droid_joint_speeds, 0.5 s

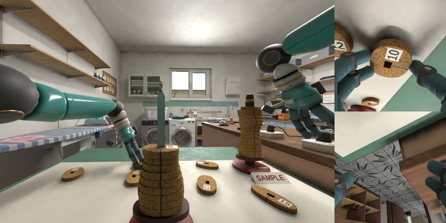R joints 134 76 -120 100 98 -93 66, 477 -400 169, -14 -45 -88, 91 -40 6, 94, tips 0 -56 145, 12 55 146, -12 54 146. L joints 93 28 -45 30 87 -82 -152, 679 100 36, 0 -45 -89, 98 20 -10, 46, tips 0 33 145, 12 -31 147, -12 -29 146. Torso joints 426. Base. Head -1 0. Camera 192 -2 233, 100 -2 0, -2 -100 0

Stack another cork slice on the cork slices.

[-0.01, -0.01, 0.00, -0.01, 0.00, 0.01, 0.00, 0.26, 0.000, 0.000, 0.000, 0.000, 0.000, 0.000, 0.000, 0.000, 0.000, -0.10, 0.47, -0.06, 1.21, -0.11, 0.10, 1.54, 0.75, 0.000, 0.000, 0.000, 0.000, 0.000, 0.000, 0.000, 0.000, 0.000, 0.002, 0.000, 0.000, 0.000, 0.00, 0.00]
